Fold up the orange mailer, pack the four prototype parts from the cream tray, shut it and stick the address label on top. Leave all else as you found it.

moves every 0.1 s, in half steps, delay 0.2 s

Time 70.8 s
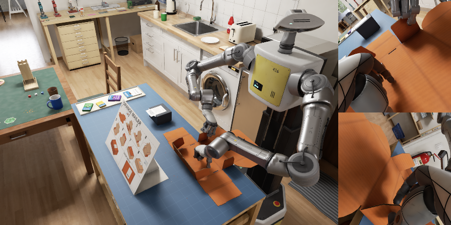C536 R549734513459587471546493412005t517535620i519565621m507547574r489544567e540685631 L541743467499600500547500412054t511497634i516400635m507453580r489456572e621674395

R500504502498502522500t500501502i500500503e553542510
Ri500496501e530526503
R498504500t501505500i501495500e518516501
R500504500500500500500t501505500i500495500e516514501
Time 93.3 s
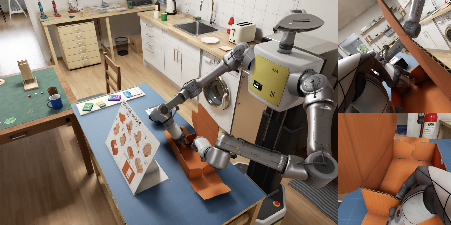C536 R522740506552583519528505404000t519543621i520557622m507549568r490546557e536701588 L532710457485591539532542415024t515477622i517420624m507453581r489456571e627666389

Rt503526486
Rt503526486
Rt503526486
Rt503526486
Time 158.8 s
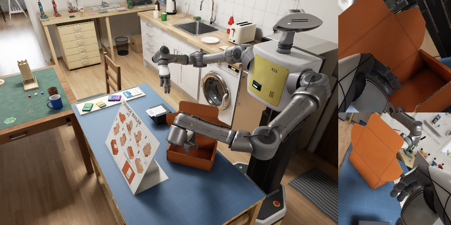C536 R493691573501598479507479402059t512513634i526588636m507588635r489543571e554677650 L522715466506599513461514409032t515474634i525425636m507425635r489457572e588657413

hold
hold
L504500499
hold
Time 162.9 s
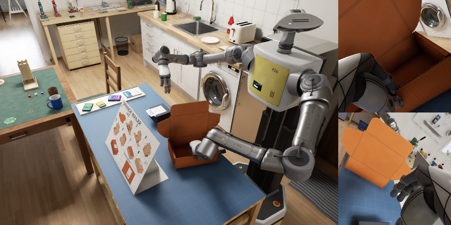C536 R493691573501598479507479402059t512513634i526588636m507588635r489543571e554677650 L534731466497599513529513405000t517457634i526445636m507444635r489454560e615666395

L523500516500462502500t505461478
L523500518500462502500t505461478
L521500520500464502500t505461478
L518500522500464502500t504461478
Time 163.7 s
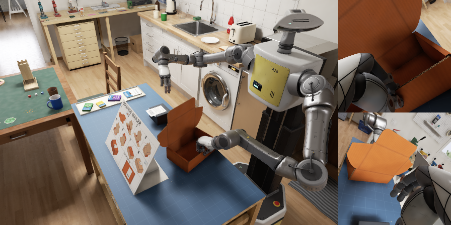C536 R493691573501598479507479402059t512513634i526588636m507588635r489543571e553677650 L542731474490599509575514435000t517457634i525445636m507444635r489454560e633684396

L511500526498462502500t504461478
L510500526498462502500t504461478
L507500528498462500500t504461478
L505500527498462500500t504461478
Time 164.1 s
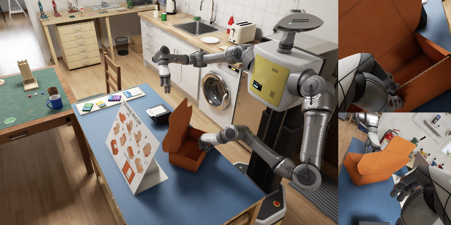C536 R493691573501598479507479402059t512513634i526588636m507588635r489543571e553677650 L544731480487599507590514459000t517457634i525445636m507444635r489454560e637699406

L505500529498462500500t504461478
L503502529498462500500t504461478
L501502529496462499500t504461478
L499500530496462499500t504461478
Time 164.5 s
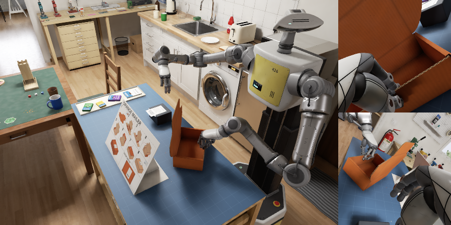C536 R493691573501598479507479402059t512513634i526588636m507588635r489543571e553677650 L545731486486599503598515487000t517457634i525445636m507444635r489454560e636712421

L499502530498462500500t504461478
L497502530498464500500t504461478e470522574
L495500530498464498500t504461479e464516575
L491500527498462498500t504462479e465512579
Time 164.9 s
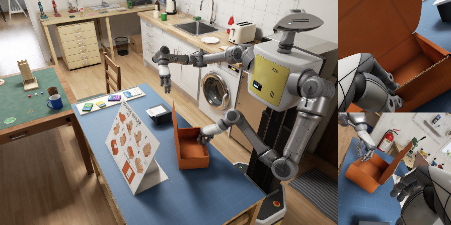C536 R493691573501598479507479402059t512513634i526588636m507588635r489543571e553677650 L544731492485599499598515515000t517457634i525445636m507444635r489454560e633720438

L492500523496466499500t504461479i494521490e471508570
L494500519496474499500t504461479e476504555
L498500512498484500500t504461479e483502536
Lt504461478e491500515
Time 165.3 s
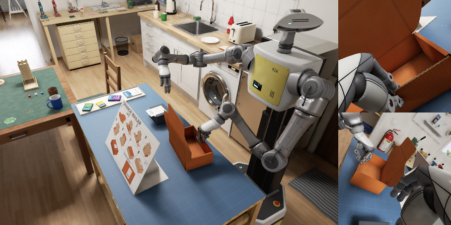C536 R493691573501598479507479402059t512513634i526588636m507588635r489543571e553677650 L542731498486599495590514541000t517457634i526445636m507444635r489454560e627723453

Lt504461478
Lt503461478
Lt503461478
Lt501479492i497511496m499509495
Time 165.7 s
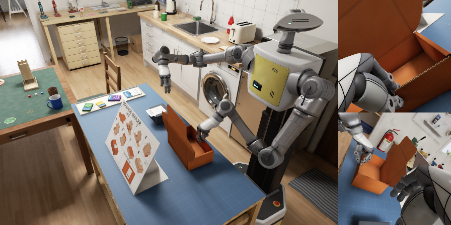C536 R493691572501598479507479402059t512513634i526588636m507588635r489543571e553677650 L542731500487599493587515547000t517457634i526445636m507444635r489454560e625724457

Lt500500501i500501500m500501500
Lt500501500i500499500m500499500
hold
Lt500499499i500498500m500499500
Lt500499499i500496501m500498500
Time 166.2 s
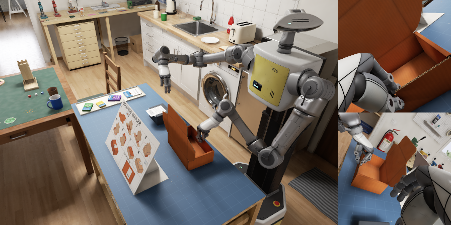C536 R493691573501598479507479402059t512513634i526588636m507588635r489543571e553677650 L542731500487599493587515547000t517461635i527445636m507443635r489454560e625724457

Lt500502499i500492500m500495500r500500501
Lt499506499i501484499m500492500r500502505
Lt498510499i500485499m500489500r500501506
Lt498511500i500487499m500489500r500501506
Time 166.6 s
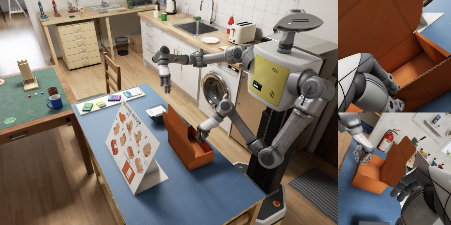C536 R493691573501598479507479402059t512513634i526588636m507588635r489543571e553677650 L542731500487599493587515547004t516462634i526443637m507441635r489454560e625724457

Lt499506500i499494500m500492500r500501506
hold
Lt500499500r500501503
hold
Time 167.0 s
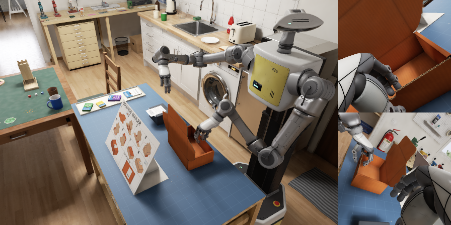C536 R493691573501598479507479402059t512513634i526588636m507588635r489543571e553677650 L542731500487599493587515547029t515473634i526427635m507428635r489456568e625724457

Lr500500501
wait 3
L502490500t499503500i500497500m500496500
L502472500
L502454498
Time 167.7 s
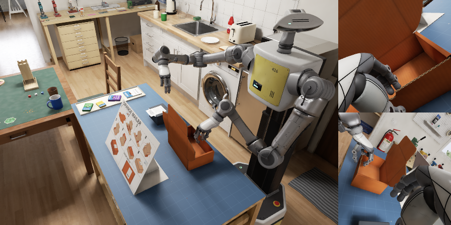C536 R493691573501598479507479402059t512513634i526588636m507588635r489543571e553677650 L542731500487599493587515547029t515472634i525426635m507426635r489456571e625724457

L502440498
L507438485502508498500t499504500i500496500m500497500e474484489
L516444458504522499500t499507500i500493500m500493500e495486448
L522458433506536501500t498510500i500490500m500491500
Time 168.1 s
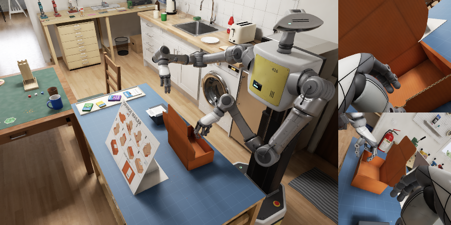C536 R493691573501598479507479402059t512513634i526588636m507588635r489543571e553677650 L542721500487599494588514546036t514475634i525423635m507423635r489456571e621722460

L526476423508542501500t499508500i500492500m500492500
L529486420508544501500t499505500
L529488420508546501500
L526490421508546501500
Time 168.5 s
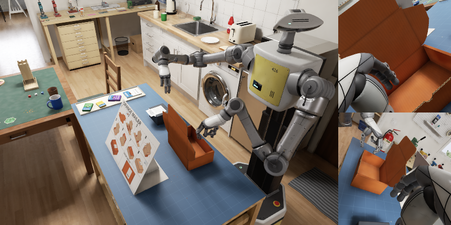C536 R493691572501598479507479402059t512513634i526588636m507588635r489543571e553677650 L546713485487599502597513521056t513485634i525413635m507413635r489456571e626720443

L526490421510546502500
L527490419510546502500
L527488418510546502500
L527488418510546500500
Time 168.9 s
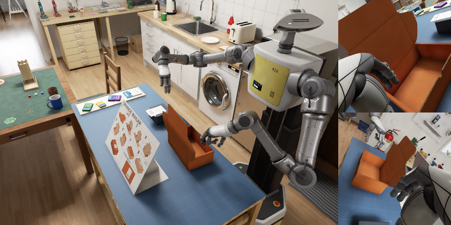C536 R493691573501598479507479402059t512513634i526588636m507588635r489543571e553677650 L552711469488599512598513486058t513486634i525412635m507412635r489456571e642713420

L525490417510544500500
L525490419510544500500
L525488419510546500500
L523488417510544500500
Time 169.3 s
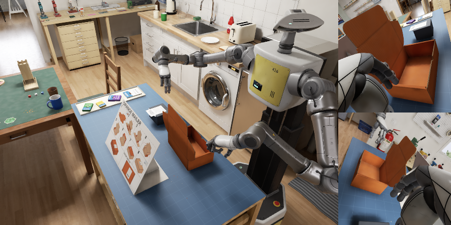C536 R493691572501598479507479402059t512513634i526588636m507588635r489543571e553677650 L557709452494598521587515454058t513486634i525412635m507412635r489456571e657695399

L523488417510544500500
L523488419510546500500
L522488421510546500500
L523490419508546499500
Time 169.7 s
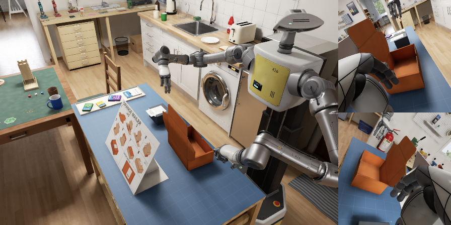C536 R493691572501598479507479402059t512513634i526588636m507588635r489543571e553677650 L563706435502596528567520428058t513486634i525412635m507412635r489456571e662680389

L524490421508546499500
L519492440507536497500
L509496471503518496500
hold
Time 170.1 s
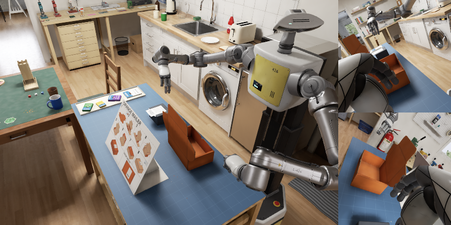C536 R493691572501598479507479402059t512513634i526588636m507588635r489543571e553677650 L568704418511594533539526412058t513486634i525412635m507412635r489456571e655674387

hold
hold
hold
hold
